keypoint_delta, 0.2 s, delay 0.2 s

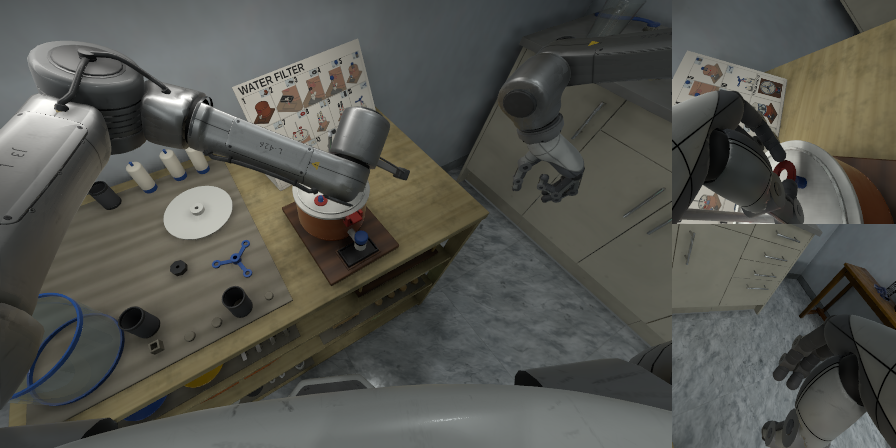R 418 465 406, 0 100 0, 91 0 -42, 42, tips 14 22 134, 26 79 135, 7 80 135, -11 44 71. L 43 494 467, -20 98 6, -30 -1 -95, 10, tips 17 -34 122, 18 -73 124, 7 -48 70, -11 -45 62. Base. Head -6 55. Camera 670, 0 83 56, 100 0 0

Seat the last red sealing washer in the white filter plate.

R500500500496500502504500498t500500500m500500500r500500500 L499506499504501511497500491t499496499i500504499m500501503r500500501 B500500500 E500500
